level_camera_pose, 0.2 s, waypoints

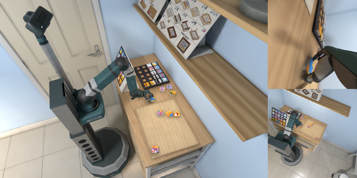R 97 1212 908, 60 76 -26, 39 0 92, 36, tips 16 12 125, 15 82 126, 7 44 67. Base. Camera 1227, -4 76 65, 100 6 0
R524803477560576474539500592036t500500500i500500500m500500500 B500500500

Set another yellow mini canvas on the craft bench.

R524803477560576474539500592039t500499500i500501500m500499506
